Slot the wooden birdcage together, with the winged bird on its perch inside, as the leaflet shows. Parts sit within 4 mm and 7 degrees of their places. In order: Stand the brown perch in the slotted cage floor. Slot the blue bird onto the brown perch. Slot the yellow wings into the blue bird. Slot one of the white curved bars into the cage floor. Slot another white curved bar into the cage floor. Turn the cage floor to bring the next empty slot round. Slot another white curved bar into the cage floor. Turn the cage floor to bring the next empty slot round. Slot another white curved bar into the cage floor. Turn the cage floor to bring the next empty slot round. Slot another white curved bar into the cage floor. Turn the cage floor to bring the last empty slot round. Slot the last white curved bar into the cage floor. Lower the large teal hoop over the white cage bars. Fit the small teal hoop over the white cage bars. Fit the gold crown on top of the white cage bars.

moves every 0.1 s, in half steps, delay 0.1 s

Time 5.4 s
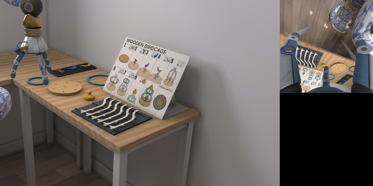C522 R411611550500600500437500578142t500418647i571541647m429541647e335518552

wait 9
R499500503
R497504520t500506500i495497500m505497500
R496508540500498500500t500512500i490494500m510494500
R494514562497484503500t500511500i490494500m510494500
R492516578494468507500t500509499i491495499m509495499
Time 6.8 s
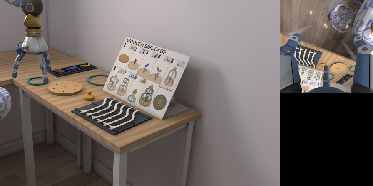C522 R411612554500600500437500577135t500425647i565538647m435538647e335518552

R490518592490458506500t500506500i491495500m509495500
R488520601486454503500t500505500i490495500m510495500
R485524611485462495500t500506500i490494500m510494500
R483526618487474483500t500507500i490494500m510494500
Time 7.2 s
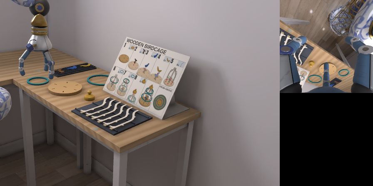C522 R409615573498600491418503557110t500435647i553531647m447531647e340518558

R482528620496490472500t500508500i490494500m510494500
R482528620503502464500t500508500i490494499m510494499
R481528619513514463500t500508500i490494494m510494494
R483528618519522467500t500508500i490494490m510494490
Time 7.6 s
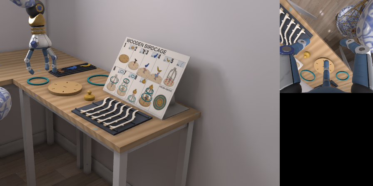C522 R406621598517598485415522548085t500444647i541524647m459524647e342517563

R484528620524530474500t500508500i489494488m511494488
R486528619527538481500t500511495i491495491m509495491
R487528616525544488500t500512491i496498495m504498495
R487528616522548496500t500512488i498499498m502499498
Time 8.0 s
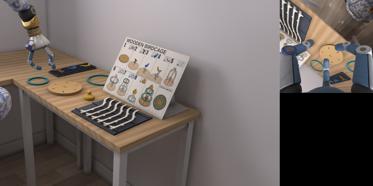C522 R403627623534594493432529567056t500455646i527516634m473516634e345518575

R487528616519552499500t500511491
R489526611516556502500t500509498i492495497m508496497
R489526609513560506500t500496504i499499500m501500500
R490526609508562510500t500497500m499500501e516554603
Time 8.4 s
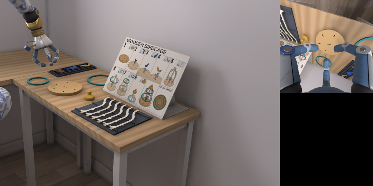C522 R400633647533594493462520590041t500470634i524514632m476514632e350524595

R493526604506562515500t500501496
R492526602506562517500t500503496i498499499m502498499
R493526604508558521500t500509496i489494494m512493494
R492528608509550522500t500499500i501500500m500501500
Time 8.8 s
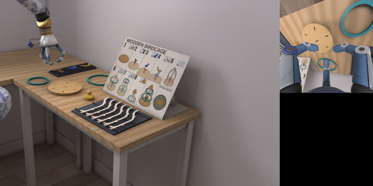C522 R398639670519597484505515599041t500469633i524514632m476514632e355538616

R493532614510538522500t500499500i504503502m496503502
R493536616515524518500t500498500
R491536611521508509500
R492536602526496501500
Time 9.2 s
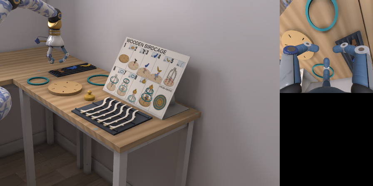C522 R395646694500599488531512594040t500470633i524514632m476514632e363557631

R495532581519494499500
R499528558
R501522536
R501514519504500499500
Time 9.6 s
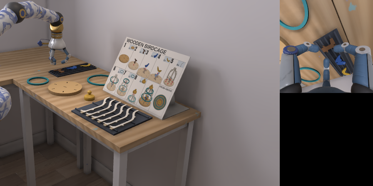C522 R393653711499600498529502596042t500471632i525515632m475515633e364572638

R501506508
hold
hold
hold
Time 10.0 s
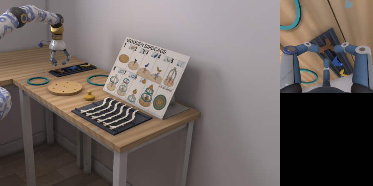C522 R393655714500600500529500596042t500471632i525515632m475515633e364576640

hold
hold
R500512504500498500500
R499526509
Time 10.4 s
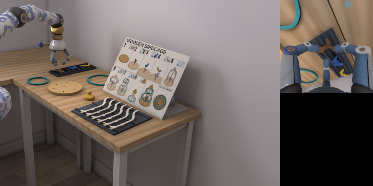C522 R393655714500600500529500596042t500471632i525515632m475515633e364576640

R499536509
R500538506
R500530504
R499520503
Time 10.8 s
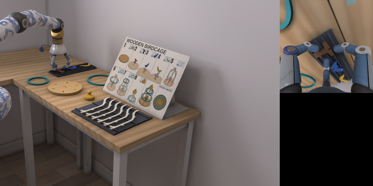C522 R393663716500600500528500596042t500471632i525515632m475515633e365582641

R500508500
hold
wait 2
Rt500506500i496497500m504497500
hold
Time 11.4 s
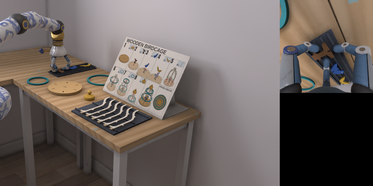C522 R393664716500600500528500596042t500471632i525515632m475515633e365584642

Rm504497500
Rt500503500i496498500m504498500
Ri496498500m504498500
Rt500502500i496498500m504498500
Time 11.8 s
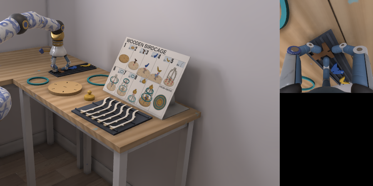C522 R393664716500600500528500596031t500477632i520512632m480511633e365584642

Rt500503500i496498500m504497500
R500500500t500503500i496498500m504497500
Rt500504500i496497500m504498500
Rt500504500i496497500m505498500
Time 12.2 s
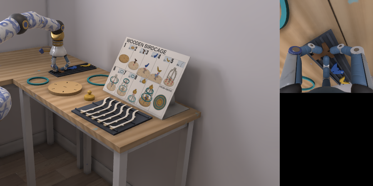C522 R393664716500600500528500596021t500480632i516509632m484509633e365584642

Rt500499500i500499500m501500500
Rt500501499i497498497m504498497
Rt500502498i495497496m505498496
hold
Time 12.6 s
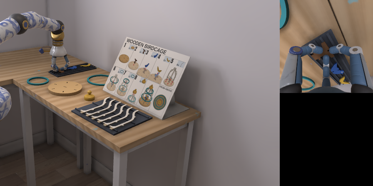C522 R393664716500600500528500596019t500481632i515508633m486507633e365584642

hold
hold
R500494500t500501499i496499498m503499498
R500486500
R500480500
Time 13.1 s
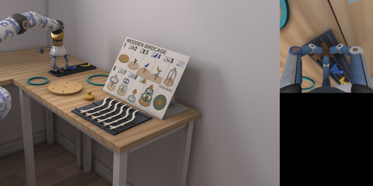C522 R393664716500600500528500596019t500481632i515508633m486507633e365584642

R500478500
R500476500
R500474500m504499498
R499482498
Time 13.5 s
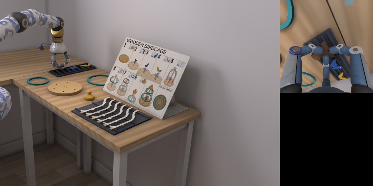C522 R393659716500600500528500596019t500481632i515508633m486507633e365582641

hold
hold
hold
R505492496t500503498i494497496m506497496
R513484489t500504498i493496496m507497496
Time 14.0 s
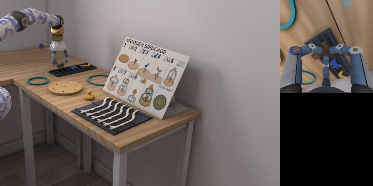C522 R393657716500600500528500596019t500481632i515508633m486507633e365581641

R532474473497506499500
R550470457500514496500
R550476453513520484500
R539484457527520475500i493496495m507497495
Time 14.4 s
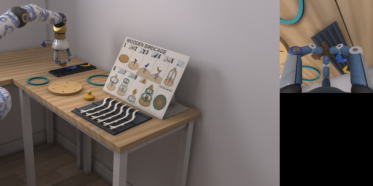C522 R400653711501600500532500595019t500481632i515508633m486507633e367573638

R529488463537520469500t500505497i491495494m509496494
R526494468549518466500i490495493m510496493
R523498470556512461500
R517498472552502456500t500506497
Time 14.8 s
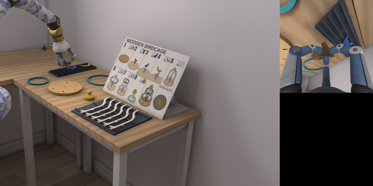C522 R407650704520596520542473587019t500481632i515508633m486507633e359550627

R513500478545494455500
R511502483535488452500e405522530
R515500483536492465500e442528529
R521498481547500495500e522510507
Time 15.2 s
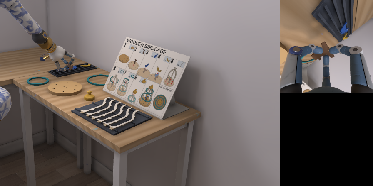C522 R412649700548569554523431568018t500482632i515508633m486507633e343546627

R526498477560502517500
R527498477567502524500
R527498477569500523500
R530500473570498525500
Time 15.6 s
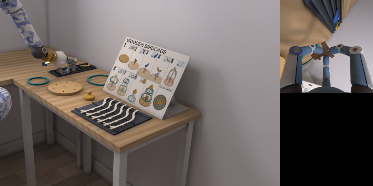C522 R416648695547545576527411535018t500482632i515508633m486507633e353548627

R535500469569498529500e597568512
R537500469565500535500e591568503
R537498469559500542500e588560490
R542496465554500550500e583546477
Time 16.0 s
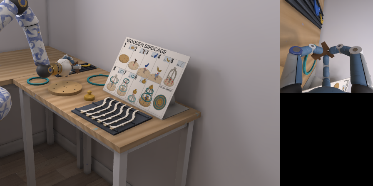C522 R422646690542517589543410496018t500482632i515508633m486507633e373560628

R549494460546502553500
R557492452535506551500
R558492450522508541500
R548494458510508520500
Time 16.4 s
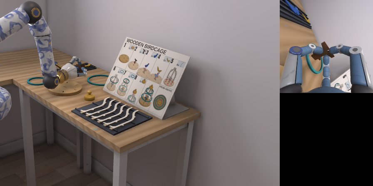C522 R433645681542498591573442464018t500482632i515508633m486507633e388566621

R530498473502506506500
R515500488
hold
hold
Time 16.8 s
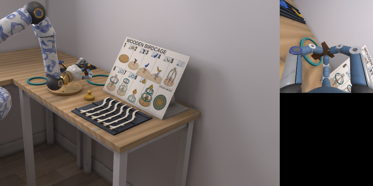C522 R440644674546498589577451459018t500482632i515508633m486507633e393566617

R500500500
B492500500
B478500500
B462501500
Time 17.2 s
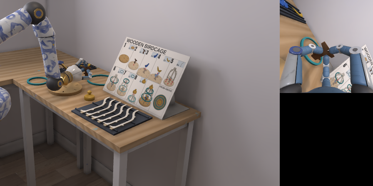C522 R439645673546498589577451459018t500482632i515508633m486507633e392566616

B451501500
B447502500
B451501500
B461501500
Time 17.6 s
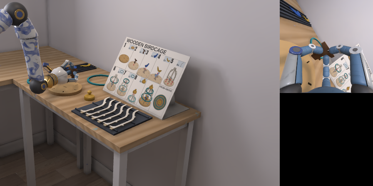C522 R422644660546498589577451459018t500482632i515508633m486507633e377566605

B476500500
hold
hold
hold
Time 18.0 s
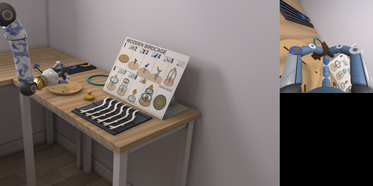C522 R415644655546498589577451459018t500482632i515508633m486507633e368566597

hold
hold
hold
hold
R500512500
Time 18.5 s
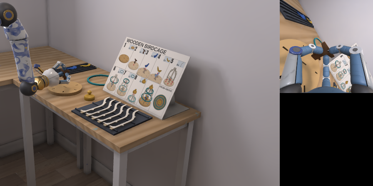C522 R416644655546498589577451459018t500482632i515508633m486507633e368566598

R500524500
R500528500
R500526500
R500516500
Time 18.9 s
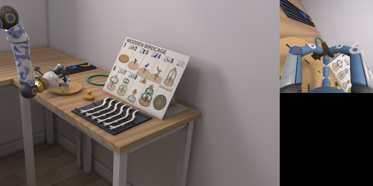C522 R416648655546498589577451459018t500482632i515508633m486507633e370569599

hold
hold
hold
R500500500
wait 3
R499504498
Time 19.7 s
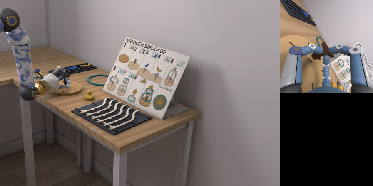C522 R416650655546498589577451459018t500482632i515508633m486507633e370571599

R500510496500498500500
R500512496
R501508497
hold
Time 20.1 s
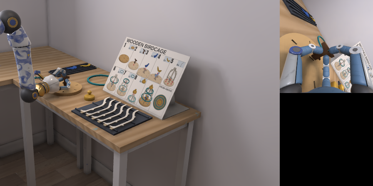C522 R416652655546498589577451460018t500482632i515508633m486507633e371573599

hold
hold
R499504498499498498500t500508495i489493492m512496492
R499506498i488493492m512495492
R499508498501500497500
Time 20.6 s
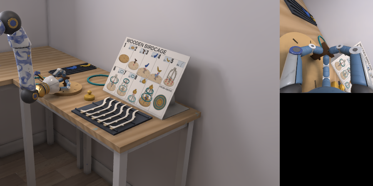C522 R416653654545498589577450460018t500482632i515508633m486507633e372574599

R498508501i488493491
R500510500
R500510500
hold
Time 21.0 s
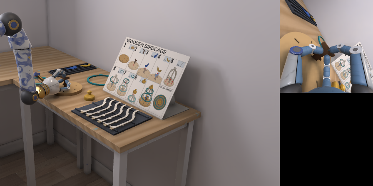C522 R416654655545496589576449460019t500483632i517508634m487509633e372575600

hold
hold
R501502497i485494490m509492493
R501498497499500503500
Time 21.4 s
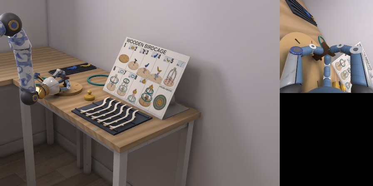C522 R415654655545497589576449460019t500483632i517508634m488510633e372576600

R501496497505502507500i484493489
R499494498511504511500
R500496500510504509500t500504497i488495492m506494495
hold
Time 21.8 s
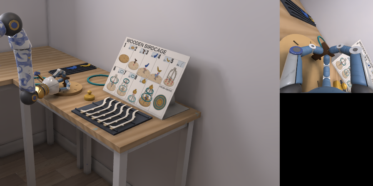C522 R416653654547495588578455456018t500482632i516508633m486508633e373575599

Rm508496494
Ri491495494
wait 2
R497498499488504496500
R497496499477508492500
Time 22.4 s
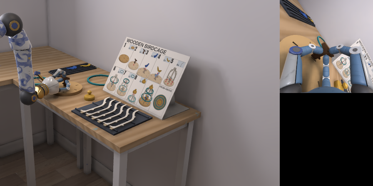C522 R416653654547495588578457455018t500482632i515509633m485507633e373576598

R497500499483508494500
R500504500
R502506499
R500508500t500506497i490494493m511496493
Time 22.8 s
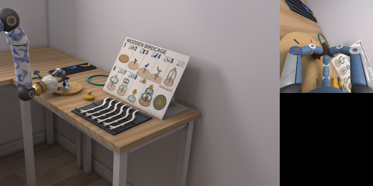C522 R415653654551502586575449457018t500482632i514509633m485507633e370571600

Ri489493492m512495492
R500506500t500507496i488492491m513494491
Ri487491490
hold
Ri488491490
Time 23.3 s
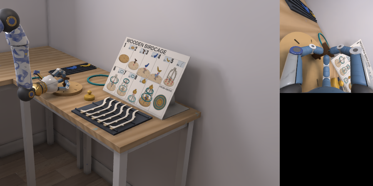C522 R415653654551502586575449457018t500483632i515510633m486508634e370572600

R500502500
R500496500
R500494500499502498500
R500494500500502496500
R500496500501502497500t500504498i491494494m510496493
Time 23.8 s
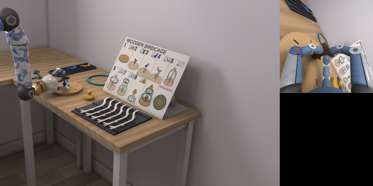C522 R415653654552502586574449456018t500482632i515509633m486508634e370571599

hold
R500500500
hold
hold
hold
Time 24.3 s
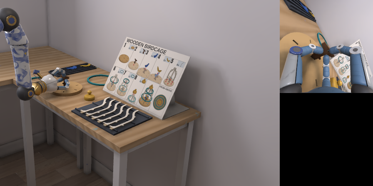C522 R415652654552501585573448456018t500482632i515509633m486508633e370571600

R502502499499498503500e497500503
R504504499500498504500
R503504501500498504500
R501506502
R500506500
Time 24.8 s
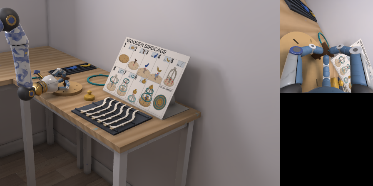C522 R416653654551503586575450457018t500482632i515509633m486508633e369571600

R500506500
Ri490494493m510496493
Rt500505497i489493492m512495492
Rt500506496i488492491m513495491
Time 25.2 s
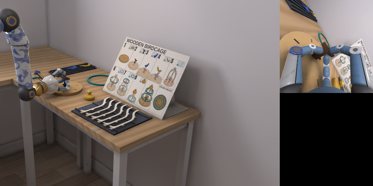C522 R416654654551503586575450457018t500482632i515509633m486508633e370572600

Rt500507496
R499504498t500508495i485491489m515493489
R499506498503496501500t500511493i482489486m518491485
R499508498503494503500
R499510498i482489485
R497510499501498502500
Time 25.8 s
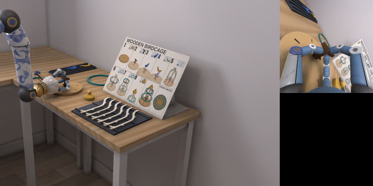C522 R416654654549502587576451458018t500482632i515509633m486508633e371573600

R497510499
R500510500
hold
hold
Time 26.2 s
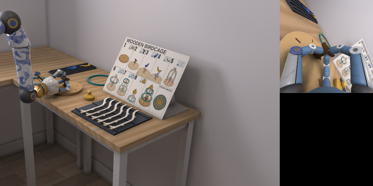C522 R416655654548501587577452458018t500483632i516509633m486508633e371574600

R498502501499512503500
R498498501499522503500
R496496501500526500500
R496496501500526500500
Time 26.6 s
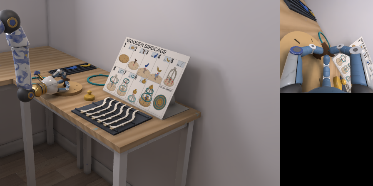C522 R416655654553502585575452454018t500483632i515509633m486508633e370573600

R498498501500528500500
R496498501500530500500
R496498501500536500500
R496500501500540500500
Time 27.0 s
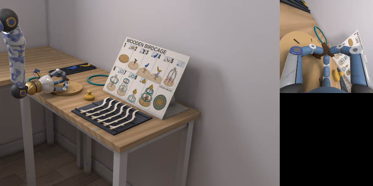C522 R416654654571502571563452439018t500482632i515509633m486508633e367572603

R494500502500544500500
R494500502500544500500m519491483
R497500503501544502500
R497500503501544502500
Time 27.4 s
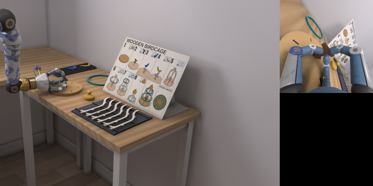C522 R416654654589501546541452423018t500483631i515509633m486508634e363574607

R497500503500544500500
R497500503500544500500
R499500503500544500500t500509496i483487485m513490488
R500500504500542500500i485485485m500498502
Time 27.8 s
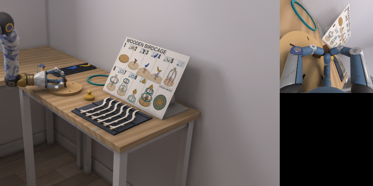C522 R416654653599502516515452414007t500484630i513512633m501502621e359578611

R500498504500538500500t500511495i489488491m500499506
R499498503500532500500t500508496i491492494m499502508
R498500501500520500500t500510494i489491491m501501506
R500500500500512500500t500497502i501498503m492506514
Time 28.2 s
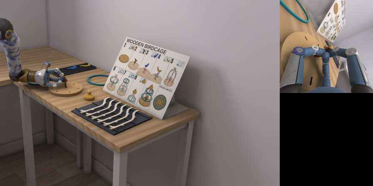C522 R415654653600502491493452413000t500489630i504505629m504496618e357585615

Rt500499502i503499502m490507514
Rt500505498i495495496m495504510
R500500500500500500500t500504500i498495499m493505510
R496500500t500506499
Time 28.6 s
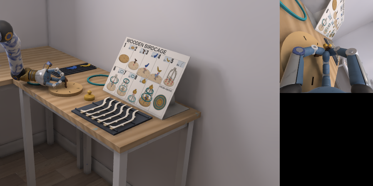C522 R415654653598502483486452414001t500487633i506507634m503498624e356587616

R488500502t500507499
R480498503t500508498
R474496504t500506496i494493495m497502505
R480496503i493492494
